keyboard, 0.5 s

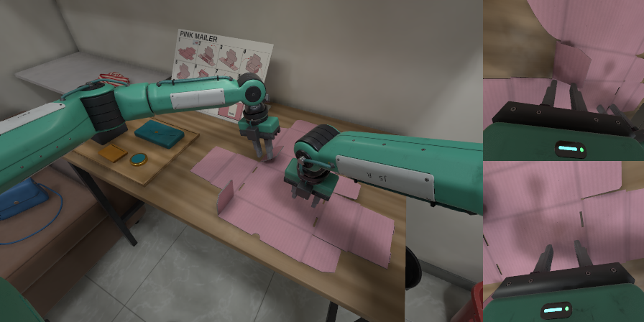R 168 489 358, 10 98 15, 84 0 -54, 44. L 72 475 518, 23 96 -14, 82 -27 -51, 27. Base. Camera 523, 0 70 71, 100 0 0

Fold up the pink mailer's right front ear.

R> d51 r8 s121 k7 j5 x44 L> a7 r2 s55 i10 q1 j4 z36
